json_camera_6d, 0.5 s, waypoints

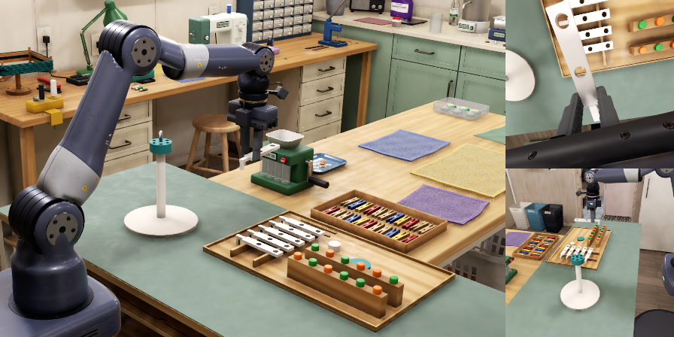R -5 -35 1789, -4 93 35, 81 24 -54, 22. Base. Camera 869, 4 -94 -35
{"arm": {"position": [-0.005, -0.035, 1.789], "rotation": [0.587, -0.263, 0.766, 0.809, 0.239, -0.538], "gripper": 0.022}, "base": [0.000, 0.000, 0.000]}

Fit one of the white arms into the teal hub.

{"arm": {"position": [-0.062, -0.083, 1.811], "rotation": [-0.300, -0.343, 0.890, 0.953, -0.066, 0.296], "gripper": 0.000}, "base": [0.000, 0.000, 0.000]}
